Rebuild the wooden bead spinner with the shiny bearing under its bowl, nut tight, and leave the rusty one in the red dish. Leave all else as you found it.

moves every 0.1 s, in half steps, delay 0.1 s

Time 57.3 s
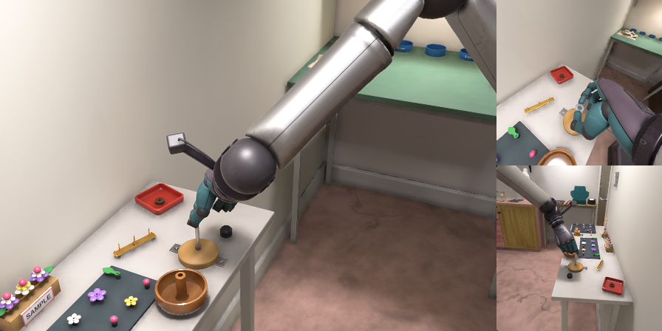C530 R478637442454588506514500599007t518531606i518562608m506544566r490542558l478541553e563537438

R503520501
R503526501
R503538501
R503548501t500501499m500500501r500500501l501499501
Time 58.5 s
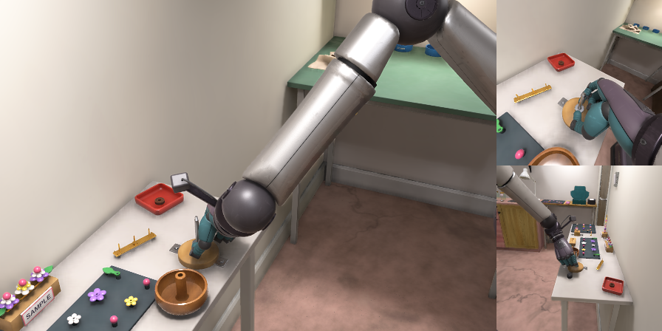C530 R478653442454588506514500599007t518530606i518562608m506544567r490542559l479540554e556546437

Ri500498499
Rt499500500i500499500
Rt500498500i500502500
Rt500495501i500504500
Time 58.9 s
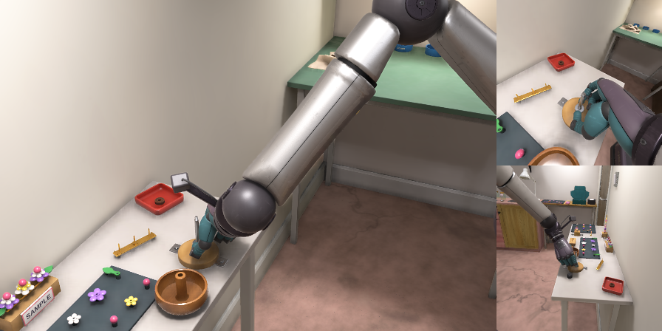C530 R478653442454588506514500599007t518530606i518562608m506544567r490542559l479540554e556546437

Rt499493500i499508499m500500502r500499502l500500501
Rt499496500m500500504r500498503l500500502
Ri499503500m500500505r500499505
Rt500501500m500500505l500500502
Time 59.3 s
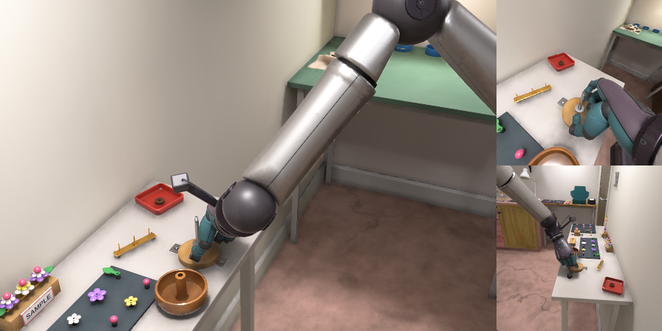C530 R478653442454588506514500599018t517524607i517569608m506544570r490540562l479540555e556546437

R507492501r500500502
R518482499m500500502r500500502l500500502
R529474498
R532472496
